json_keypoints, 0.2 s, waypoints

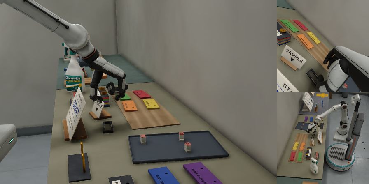R 545 230 106, -6 0 -100, 91 41 -5, 31, tips 23 30 158, 23 102 159, 9 62 106, -14 57 94, -31 55 85. Base. Camera 618 -1015 464, 4 97 -25, 100 -4 -3
{"arm": {"points": [551.9, 230.2, 225.7, 521.7, 219.6, 107.3, 568.2, 240.4, 104.5], "thumb": [22.8, 29.9, 157.6], "index": [22.7, 102.5, 159.3], "middle": [8.7, 62.0, 105.9], "ring": [-14.0, 56.7, 93.8], "little": [-30.5, 55.5, 85.0]}, "base": [0.0, 0.0, 0.000]}

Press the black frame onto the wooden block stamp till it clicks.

{"arm": {"points": [553.0, 216.9, 204.9, 521.7, 206.9, 86.7, 570.4, 221.8, 83.6], "middle": [8.0, 61.9, 105.4], "ring": [-14.1, 56.6, 93.7], "little": [-30.2, 55.5, 85.1]}, "base": [0.1, 0.1, 0.000]}
